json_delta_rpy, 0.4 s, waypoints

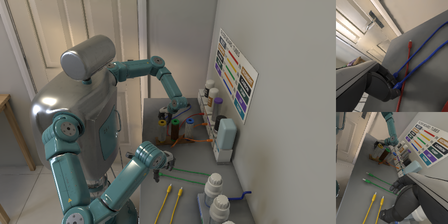R 421 -192 185, 0 -1 -100, 42 91 -1, 58, tips 15 10 124, 21 83 125, 4 83 125. L 348 341 19, -1 -2 -100, 84 -54 1, 11, tips 16 -33 125, 21 -59 126, 4 -58 126. Base. Camera 511 -812 928, -10 81 -58, 99 15 3

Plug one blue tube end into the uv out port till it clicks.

{"right": {"position": {"x": 0.2, "y": 0.2, "z": 0.0}, "thumb": {"thumb_x": 0.2, "thumb_y": 0.0, "thumb_z": 0.0}, "index": {"index_x": 0.1, "index_y": 0.4, "index_z": -0.1}, "middle": {"middle_x": 0.0, "middle_y": -0.1, "middle_z": 0.0}}, "left": {"position": {"x": -0.7, "y": 0.2, "z": -2.4}, "rotation": {"roll": 0.0, "pitch": 0.3, "yaw": 0.0}, "grip": 0.00, "thumb": {"thumb_x": 4.8, "thumb_y": -41.7, "thumb_z": -21.5}, "index": {"index_x": -2.2, "index_y": 28.1, "index_z": -13.6}, "middle": {"middle_x": 0.5, "middle_y": 13.1, "middle_z": -7.3}}}
